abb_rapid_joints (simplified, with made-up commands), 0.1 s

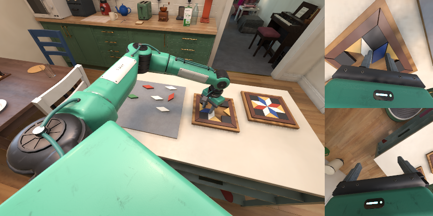R joints -6 119 13 111 119 -84 25, 458 -460 309, 0 0 -100, 0 100 0, 110. L joints 88 27 -103 86 89 -76 39, 638 115 37, 0 0 -100, 34 94 -1, 41. Torso joints 642. Base. Head 38 49. Camera 117 46 580, 51 40 -76, 61 -79 0
T_ROB_R: MoveAbsJ [-6.3,118.8,12.6,111.4,118.6,-84.2,24.8], v10, fine, tool0;
T_ROB_R: g_MoveTo 110.0;
T_ROB_L: MoveAbsJ [87.9,27.3,-102.6,86.3,89.2,-76.1,39.4], v10, fine, tool0;
T_ROB_L: g_MoveTo 40.7;
Set_torso [642.4];
Set_base [0.0,0.0,0.0];
Set_head [37.5,49.3];

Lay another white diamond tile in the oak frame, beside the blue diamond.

T_ROB_L: MoveAbsJ [88.0,27.3,-102.6,86.4,89.1,-76.2,39.5], v10, fine, tool0;
T_ROB_L: g_MoveTo 48.4;
Set_base [0.0,-0.1,0.0];
